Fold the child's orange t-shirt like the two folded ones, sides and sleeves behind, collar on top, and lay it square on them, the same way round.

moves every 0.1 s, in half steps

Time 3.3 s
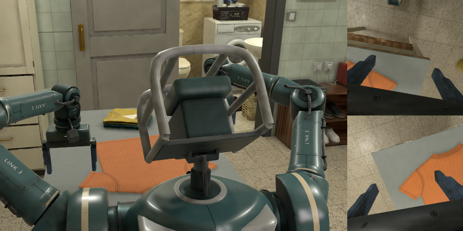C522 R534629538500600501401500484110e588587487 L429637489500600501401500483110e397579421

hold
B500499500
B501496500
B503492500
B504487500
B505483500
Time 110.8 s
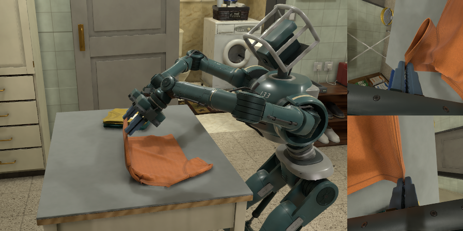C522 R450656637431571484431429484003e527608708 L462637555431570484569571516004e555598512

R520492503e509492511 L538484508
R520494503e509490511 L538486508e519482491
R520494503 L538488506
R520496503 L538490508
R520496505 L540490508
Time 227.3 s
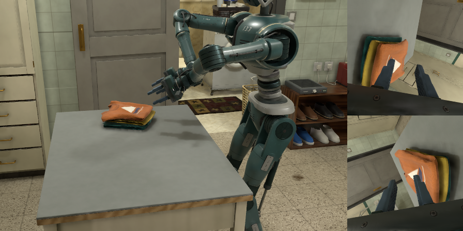C522 R478643701414550509549586488033e513565751 L476642664412547510454412505040e536580593

R479506523477508491497
R477508521477508491500
R477508521477506491496
R479510521477506491500
R479510521477508489497
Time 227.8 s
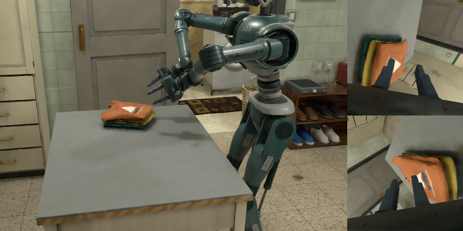C522 R472645707419559503555577467026e515566764 L476642664412547510454412505040e536580593

R477512519475508488500
R477512517475508490497
R477514517477508491500
R477512515477508491496e515524543
R477512515477508491500
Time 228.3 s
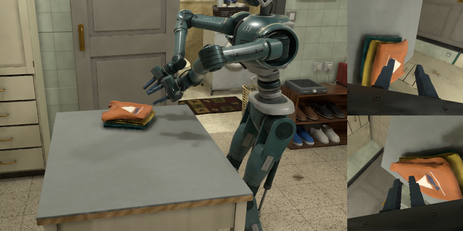C522 R466648712425565495558562447016e519569775 L476642664412547510454412505040e536580593

R479514515477506491496
R477514513477506491500
R477514513477508489500e514524529
R477516513479510487500
R475518515483512487500
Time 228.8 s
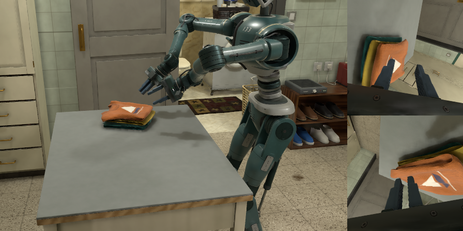C522 R460652715431571486559544432012e522574783 L476642664412547510453412505040e536580593

R473520514485512487500
R473524512485512485497
R473526512483512485500
R473528512483512485500
R473530512485512485500
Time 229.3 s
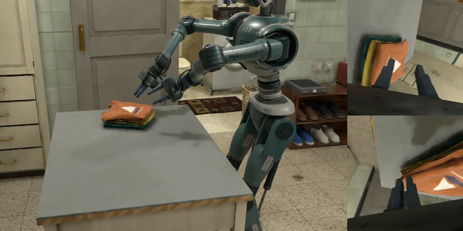C522 R453658719439577482555525420007e522577783 L476642664412547510454412505040e536580593

R473530510485510485493
R477530509485512483500
R480528507483512485500
R484524503483512485500
R488524501485510485500
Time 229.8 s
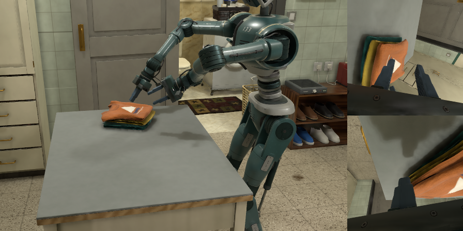C522 R447666721448582476548505413000e520580779 L476642664412547510454412505040e536580593

R490522499491506491500
R492520500
R494518496
R496518494
R496516494
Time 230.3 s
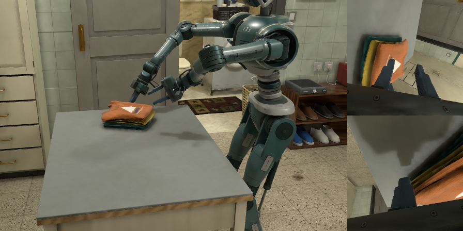C522 R445671720450583474546500411000e519583776 L476642664412547510454412505040e536580593

R496514494
R498516492
R499514490
R498508492
hold
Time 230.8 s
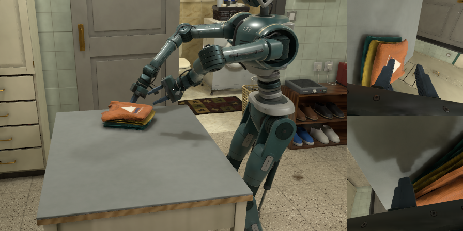C522 R445674718450583474546500411000e518586773 L476642664412547510454412505040e536580593

hold
hold
R500500496
R499500490
R497500488
R497500488
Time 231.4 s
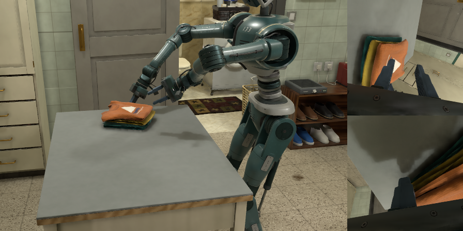C522 R444674717450583474546500411000e517586772 L476642664412547510454412505040e536580593

R499500490
R499500490
R499500490
R497500490
R496500492
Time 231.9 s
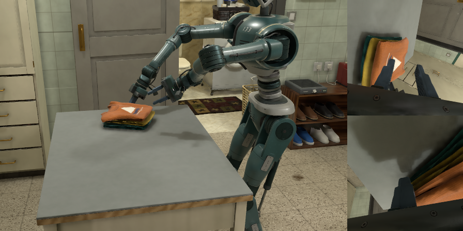C522 R444674714450583474546500411000e517586770 L476642664412547510454412505040e536580593

R498502492
R498502494
R498500494
R498500494
R498500492e495496488
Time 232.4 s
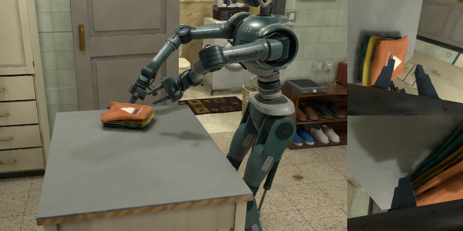C522 R443674713450583474546500411000e516587769 L476642664412547510454412505040e536580593

R498500494
R498500494
R498500496
R498500496
R498500496
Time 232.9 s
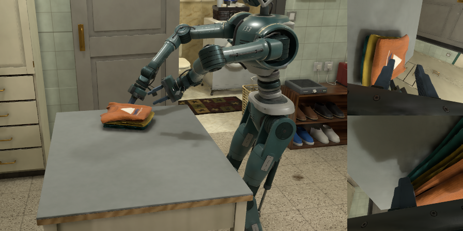C522 R443674711450583474546500411000e516586767 L476642664412547510454412505040e536580593

hold
hold
hold
R502500508 L500498498500500500503
R505500516 L500498496500500500505
R505500522 L500496496
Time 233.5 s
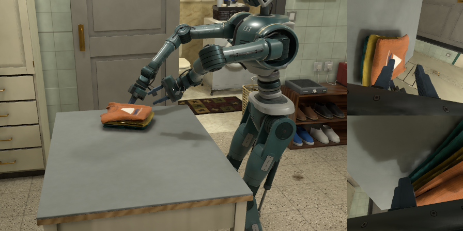C522 R443674712450583474546500411000e516586768 L476642663412547510453412505040e536580593

R507500522 L500494496500500500509
R507500520 L502494494
R509500521500502500510 L502494492500500500513
R509496521500500500507 L502492492
R509490523500500500507 L502492492500500500508
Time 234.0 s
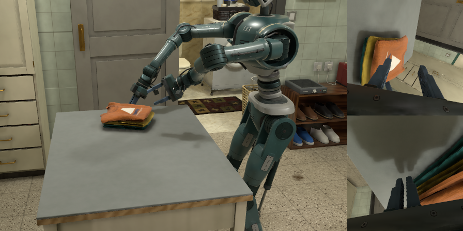C522 R445674718450583474546500411004e518585773 L476640662412547510454412505053e537579591

R507480524 L502492492
R509472523500500498508 L500492492500500500506
R511466521 L501490490
R511464521500500500505 L503490490500500500505e502486492
R513466517 L503488490
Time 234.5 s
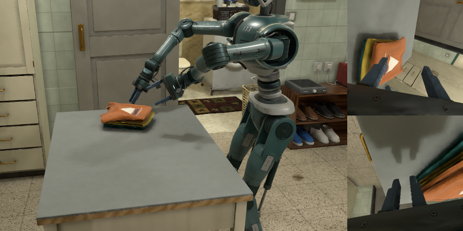C522 R448667724451583474546500411020e521579780 L477638659412547510453412505069e539577589

R513466511500500500510 L503488490500500500506
R516468507500502500500 L503490488
R516468503500504500511 L501490488500500500506
R518470503500504500500 L501490490
R520472503500504502511 L503488490500500500506
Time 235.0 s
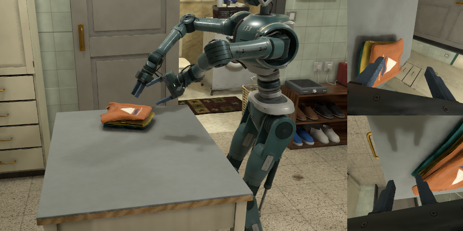C522 R452658726450583475544500410040e524574786 L477635656412547510453412505081e540574586

R520472503500504502500 L503488490
R520470503500504500511 L503490490500500500505
R522470503500504500500 L503490490
R522470503500504500511 L503490490500500500505
R524470503500504500500 L501490490
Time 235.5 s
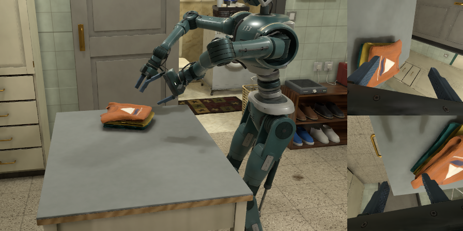C522 R457651727448582477541500409068e528571791 L478632654412547510453412505097e543572583

R524470503500504502512 L501492490500500500505
R526470502500504502500 L503492490
R526470504500504500512 L502492492500500500503
R526470502498504500500 L502492492
R528470504498504500511 L500492492500500500503
